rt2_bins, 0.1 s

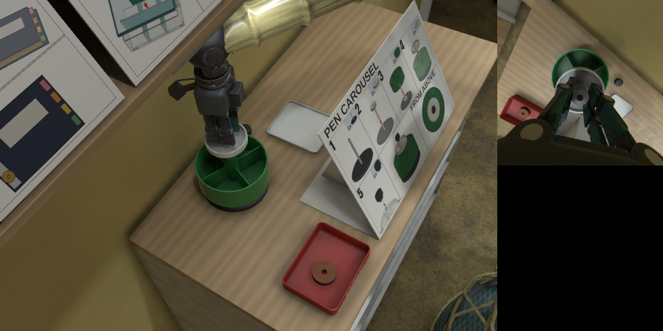R 807 199 198, 0 0 -100, 34 -94 0, 23. Camera 343 684 1001, 38 -44 -81, -83 -55 -9

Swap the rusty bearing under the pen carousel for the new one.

0 128 128 126 128 128 128 222
